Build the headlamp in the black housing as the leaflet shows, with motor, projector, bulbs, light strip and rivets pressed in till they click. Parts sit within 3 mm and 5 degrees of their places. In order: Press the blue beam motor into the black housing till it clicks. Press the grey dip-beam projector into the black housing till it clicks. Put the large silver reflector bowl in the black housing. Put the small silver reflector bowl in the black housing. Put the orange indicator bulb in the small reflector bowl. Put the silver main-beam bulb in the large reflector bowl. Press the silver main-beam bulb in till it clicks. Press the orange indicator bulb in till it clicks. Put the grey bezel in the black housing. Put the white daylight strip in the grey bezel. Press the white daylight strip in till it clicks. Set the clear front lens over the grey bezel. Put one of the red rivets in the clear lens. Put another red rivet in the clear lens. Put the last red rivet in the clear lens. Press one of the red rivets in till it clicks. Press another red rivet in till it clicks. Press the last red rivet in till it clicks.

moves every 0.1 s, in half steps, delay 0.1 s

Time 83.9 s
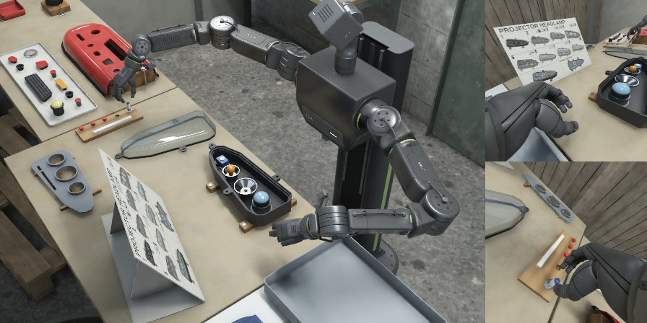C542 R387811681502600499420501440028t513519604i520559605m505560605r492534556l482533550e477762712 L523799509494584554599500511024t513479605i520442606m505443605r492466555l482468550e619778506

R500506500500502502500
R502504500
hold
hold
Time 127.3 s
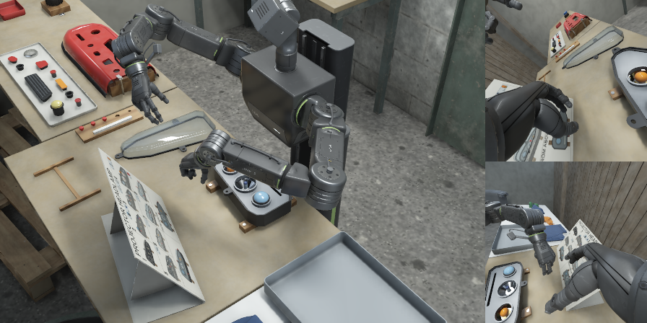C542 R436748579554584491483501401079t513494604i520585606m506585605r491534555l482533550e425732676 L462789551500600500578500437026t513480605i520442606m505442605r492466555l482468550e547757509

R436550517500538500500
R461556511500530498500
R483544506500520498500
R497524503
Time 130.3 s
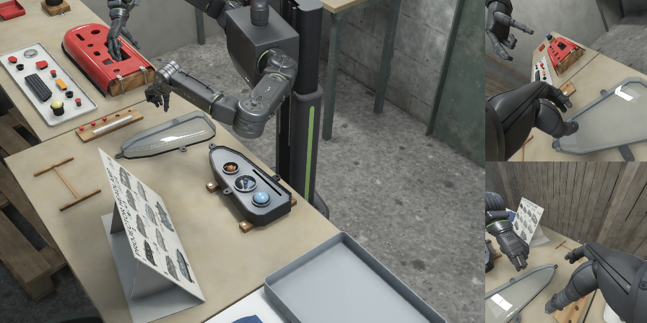C542 R397759678544583467440500420079t513494604i520585606m506586605r491534555l482533550e421735779 L426788641500600500561500421026t513480605i520442606m505442605r492466555l482468550e500757581

B495484492
hold
hold
hold
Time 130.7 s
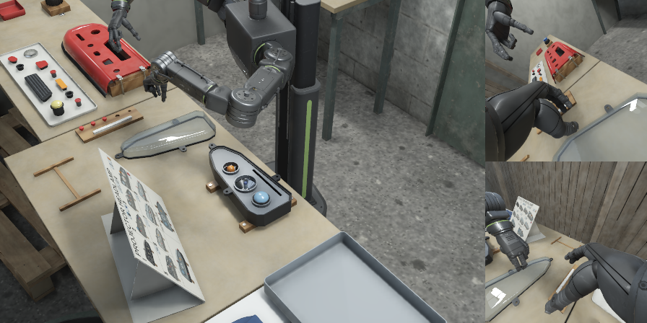C542 R395759690543583466438500422079t513494604i520585606m506586605r491534555l482533550e422735790 L424788652500600500559500420026t513480605i520442606m505442605r492466555l482468550e496757590

hold
hold
L479492509502500498500
L453492509505500495500
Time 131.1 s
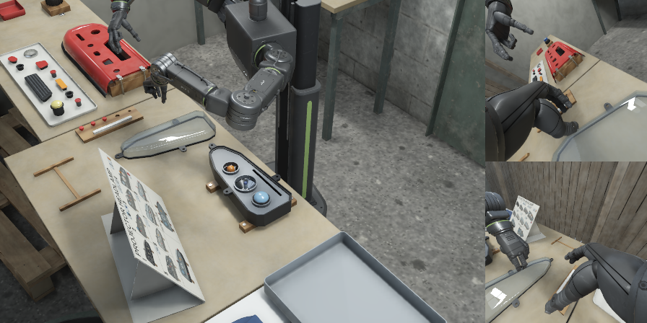C542 R396759689543584466438500422079t513494604i520585606m506586605r491534555l482533550e422735790 L424789651500600500559500420026t513480605i520442606m505442605r492466555l482468550e496757589

L419506512509500488500
L395524516514500480500
L384540520514500480500
L382550521511500485500e393528578
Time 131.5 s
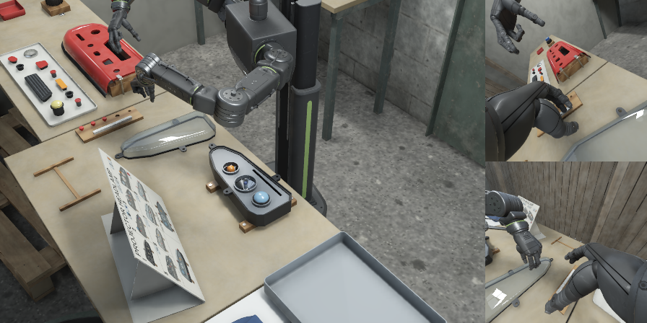C542 R396759689543584466438500422079t513494604i520585606m506586605r491534555l482533550e422735790 L411789653508600505559500420026t513480605i520442606m505442605r492466555l482468550e484758595

L386560522503500495500e406526581
L392566521495500507500e420524580
L402576520488500517500
L412580518485500524500
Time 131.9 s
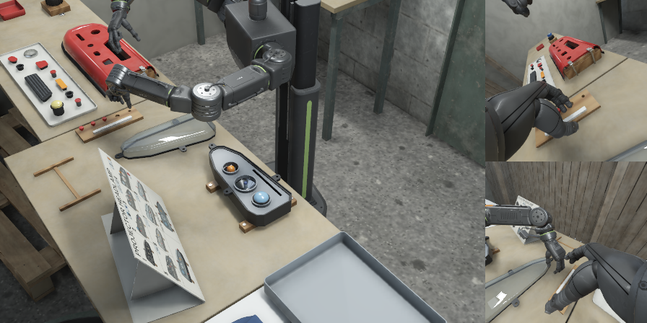C542 R395759689543584466438500422079t513494604i520585606m506586605r491534555l482533550e422735790 L390799656514599509559500419026t513480605i520442606m505442605r492466555l482468550e466763609

L436578515484500522500
L457568510489500517500
L480552504492500510500
L492534502
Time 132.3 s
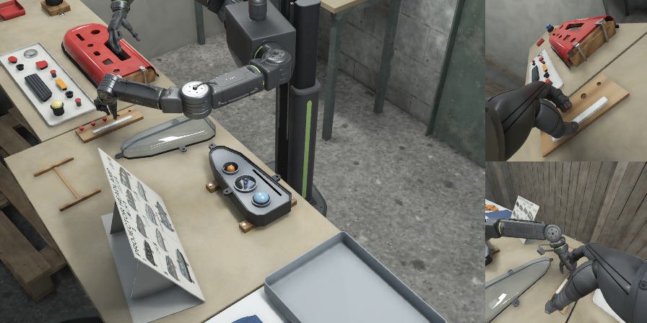C542 R395759689543584466438500422079t513494604i520585606m506586605r491534555l482533550e422735790 L377813659503600501559499419026t513480605i520442606m505442605r492466555l482468550e459769618

L500518498
L502510500
L502504500500500502500
hold
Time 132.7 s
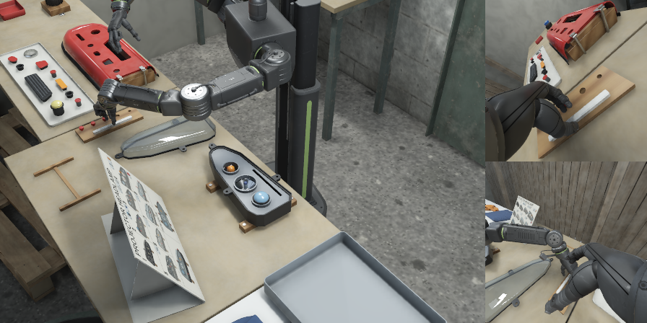C542 R395759689543584466438500422079t513494604i520585606m506586605r491534555l482533550e422735790 L375818659501600499559499419026t513480605i520442606m505442605r492466555l482468550e458771619

hold
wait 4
L506498499
hold
hold
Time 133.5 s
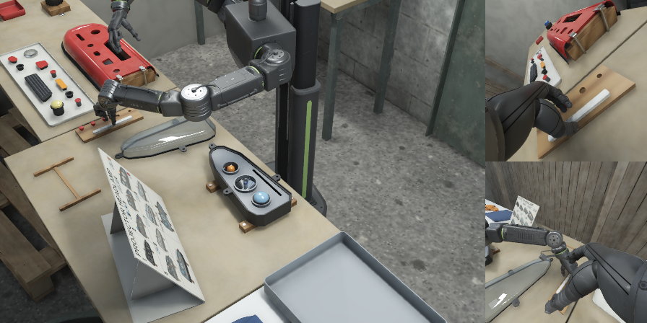C542 R395759689543584466438500422079t513494604i520585606m506586605r491534555l482533550e422735790 L375818659500600500559500419026t513480605i520442606m505442605r492466555l482468550e458771619

hold
L504508501
L505518503
L504520501
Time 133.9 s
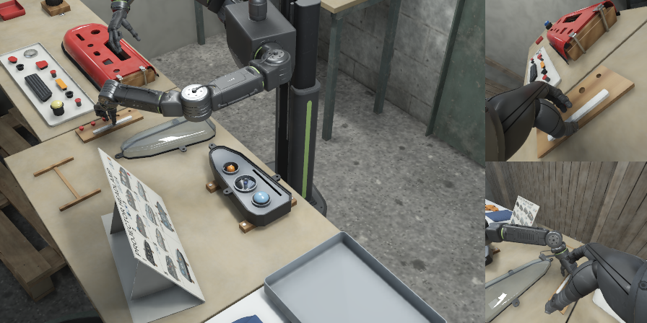C542 R395759689543584466438500422079t513494604i520585606m506586605r491534555l482533550e422735790 L376819659500600500559500419026t513480605i520442606m505442605r492466555l482468550e459771619

L504514501
L504508499
L504506499
hold
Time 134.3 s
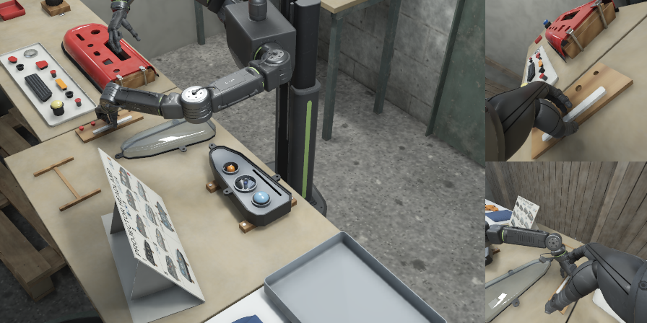C542 R395759689543584466438500422079t513494604i520585606m506586605r491534555l482533550e422735790 L376822659500600500559500419026t513480605i520442606m505442605r492466555l482468550e459773619

hold
Lt500497500i500504500m500503500
L502498502t500494500i500506500m500505500
Li500506500
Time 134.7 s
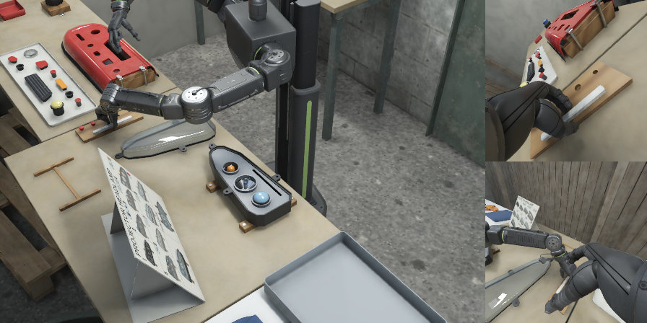C542 R395759689543584466438500422079t513494604i520585606m506586605r491534555l482533550e422735790 L376822659500600500559500419025t513480605i520442606m505442605r492466555l482468550e459774619

Lt500495500i500506500m500505500
Lt500495500i500506500m500505500
Lt500496500i500506500m500505500
Lt499495500i500502499m500505500
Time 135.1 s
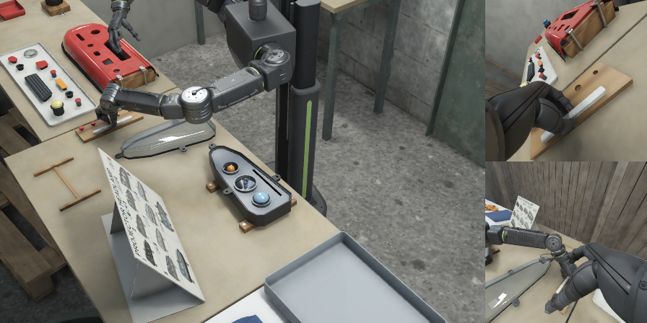C542 R395759689543584466438500422079t513494604i520585606m506586605r491534555l482533550e422735790 L376822659500600500559500419012t513473605i520449606m505448605r492466555l482468550e459773619

Lt500499499i500503499m500501499
Lt500493498i499505499m500502499r500500499
Lt501489496i499507498m500503498r500500498l500500498
Lt501488496m500504498
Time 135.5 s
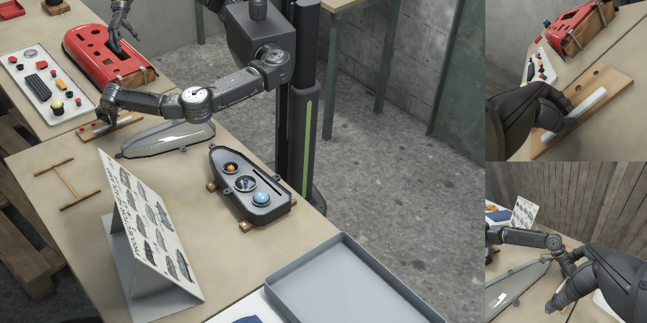C542 R395759689543584466438500422079t513494604i520585606m506586605r491534555l482533550e422735790 L376822659500600500559500419009t513473605i520451606m505450605r492466555l482468550e459773619

Li498507497m500505498r500500497l501500498
Ll501500498
Lr500500498
Lr500500498l500500498
